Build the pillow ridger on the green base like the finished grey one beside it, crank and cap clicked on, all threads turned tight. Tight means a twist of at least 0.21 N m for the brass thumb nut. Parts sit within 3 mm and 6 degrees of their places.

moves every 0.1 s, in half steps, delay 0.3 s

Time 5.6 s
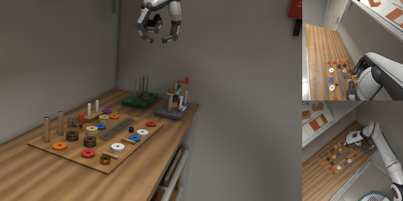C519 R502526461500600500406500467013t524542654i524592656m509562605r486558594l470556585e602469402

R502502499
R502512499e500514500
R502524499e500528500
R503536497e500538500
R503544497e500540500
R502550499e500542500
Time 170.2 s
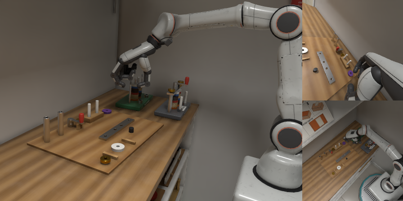C519 R481577497501600500400501491026t523533655i524599656m509562605r486557593l469556584e603501457

R498526395500514500500
R498530398499514501500
R497530401499514501500
R496534399499512501500
R496536399499512501500
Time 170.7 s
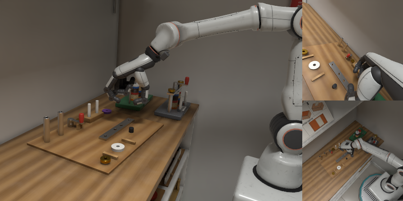C519 R480585468500600501400500506026t523533655i524599656m509562605r486557593l470556585e612499449

R497536403499510501500
R498536408497510500500
R497532428
R499526448
R500518473499502501500
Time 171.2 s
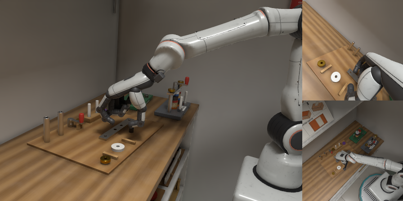C519 R479595440500600501401500517026t523533655i524599656m509562605r486557593l470556585e612499446

R502512487
hold
hold
hold
hold
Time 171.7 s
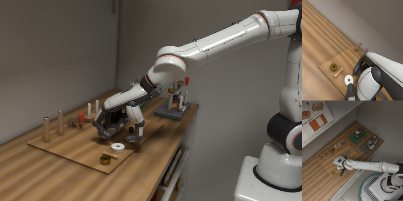C519 R479601430500600500402500520026t523533655i524599656m509562605r486557593l470556585e608499444

hold
R501498504
hold
hold
hold
hold
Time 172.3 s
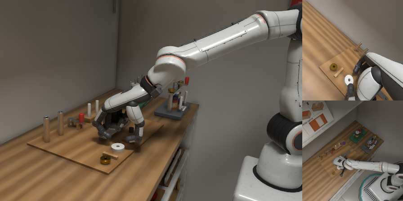C519 R479601430500600500402500520026t523533655i524599656m509562605r486557593l470556585e608499444

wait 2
R503510500
R503522500
R503530500
R503528500500500500500
R503522500
R503514500
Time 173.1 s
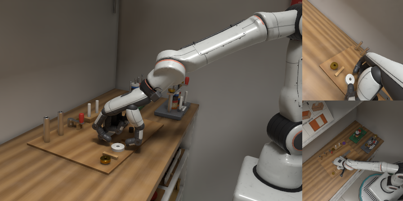C519 R479604430500600500402500519026t523533655i524599656m509562605r486557593l470556585e607500444

Ri499501501
R501506501
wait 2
Rt501504500i500499502
Rt501506500i500496501
Rt501506500
Rt500501500i500500501
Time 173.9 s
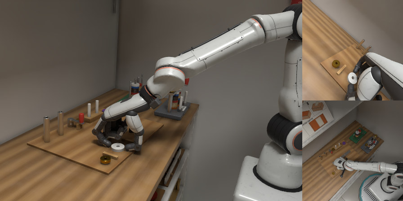C519 R479608430500600500402500519026t523533655i524599655m509562605r486557593l470556585e605500444

Rt500500499i500499500m500500499l500500499
Rt500502498i500497499m500500496r500500496l500500496
R504504502t500503499m500500495l501500496
R507492505i500496500m500500495r500500496l501501496
R506474513m500500496r500500496l501501496
R503456537t500504499m500500496r500500496
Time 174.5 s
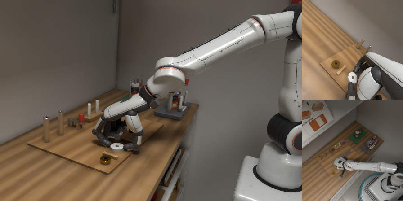C519 R478608430499600500402499519021t524537654i524597655m509562602r486557591l470556582e605500444

R503448561500498500500i500496499m500500496r500501496l500501497
R508450578i501496499m501500496r499501496l500501497
R507452590500498500500m501500496r499501496l500501497
R508454597500498500500m500500496r499501496l500501497
R508458597501496499500m500501496l500501497
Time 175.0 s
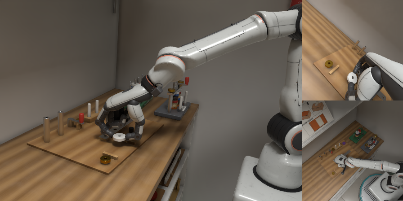C519 R479599440500600500402500519020t524538654i524596656m509562595r486558585l470557577e611499446

R508462597501496499500
R507464601m500502498r500502499l500501499
R508468600501498499500
R508470600501496499500
R508472602500496500500i500495498r500502499
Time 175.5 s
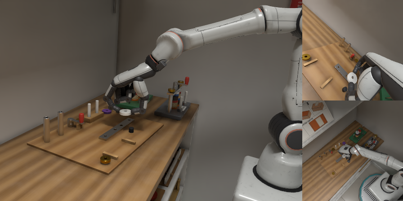C519 R481588463500600500401500516020t524538654i524596656m509563590r486558580l469559573e614499447

R508474602500496500500
R508476600
R509476604503498500500
R511478603503496500500
R510482601
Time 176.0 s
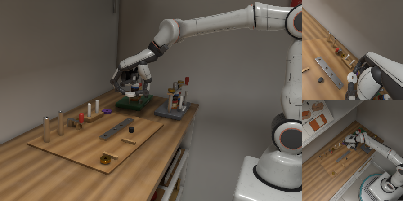C519 R482581491500600499401500512021t524538654i524596656m509564589r486561579l469560572e609499452

R508482605500498500500
R507484604500498500500
R508488602501498501500
R510492601503498500500
R510494601501498499500
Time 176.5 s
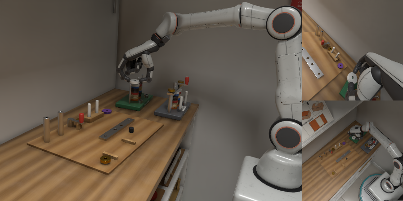C519 R484575523500600499400500509021t524538654i524596656m509564589r486561579l469560572e599503464

R507498593500498500500
R507504574
R505506551
R504506529
R503506513
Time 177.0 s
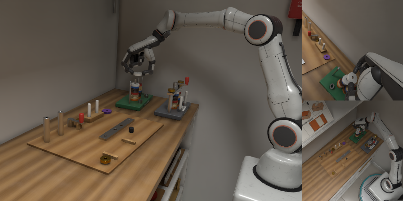C519 R486573548500600499400501507021t524538654i524596656m509564589r486561579l469560572e591510477

R501504504
hold
hold
hold
hold
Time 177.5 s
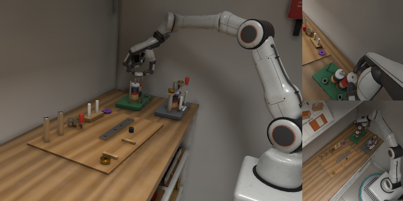C519 R486575556500600499400500507021t524538654i524596656m509564589r486561579l469560572e589513483

hold
R502498496
hold
R502498496
hold
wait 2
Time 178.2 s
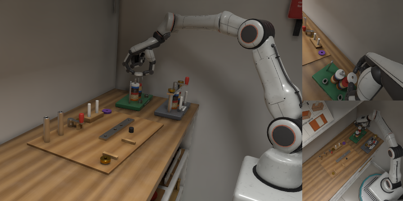C519 R486575556500600500400500507021t524538654i524596656m509564589r486561579l469560572e589512482

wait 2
R501504499
R503512500
R503514500
R501514499
R501524499
R501534499
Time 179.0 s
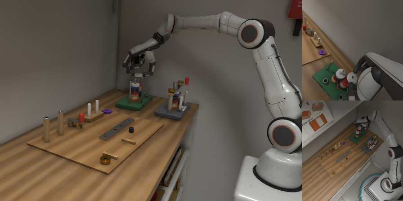C519 R486577556500600500400500507021t524538654i524596656m509564589r486561579l469560572e589512482

R501534499
R501522499
R501512499
hold
hold
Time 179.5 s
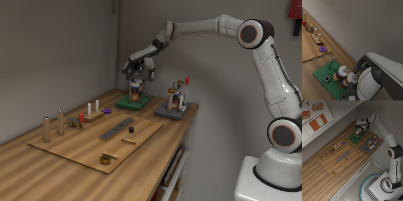C519 R486586556500600500400500507021t524537654i524596656m509564589r486561579l469560572e589513482

Rt501504500
Rt501503500i501497499
Rt500501500i500499500
R501500499t499500499i500501500
Rt499499499
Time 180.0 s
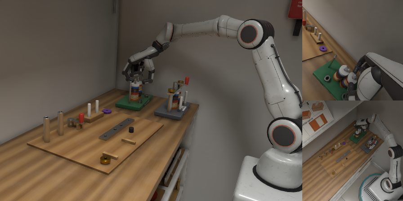C519 R486586556500600500400500507021t524537655i524596656m509564589r486561579l469560572e589513482

R501496499t500498500i500502500
R501480499t500498500i500502500
R500460494t501502500i500499500m500497517r500496514l501496512
R491444478t500505499i500497499m500497514r500496512l501496511
R479442455t500503500i500499500m500499513r500497511l501497510
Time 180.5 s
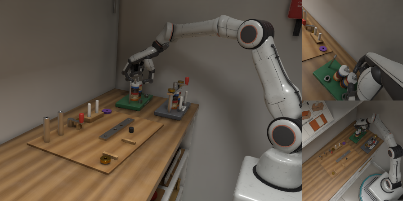C519 R486586556500600500400500507024t524535654i524598656m509564589r486561579l469560572e589513482

R463454428t500504501i500496501l501500503
R454466409501498499500r500500502
R452482404i500496500
R451488402t500499499i500499499
R451494402499498501500t500502498i500497498m500500497r500500497l500500497
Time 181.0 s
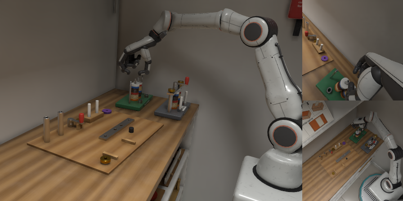C519 R480573544500600500400500507017t524540655i524595656m509562605r486557593l470555584e590510477

R449496401t500498499i500500501m499500500r499500500l500500501
R451502402t500501500i500498500m500500499r500500499l500500499
R451504402501498501500i500500501m500500502r500500502l500500502
R451504402t500502500i500498499m500500501r500500501l501500500
R449506401499498501500t500501500i500500501
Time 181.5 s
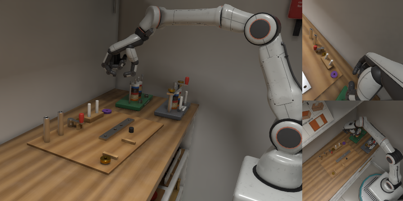C519 R465572514501600500400501506015t524540654i524592656m509562604r486557593l470555584e588507466

R451508402499498501500
R452510404
R452510404500498503500i500500499
R450512405500496503500i500500499
R449514403
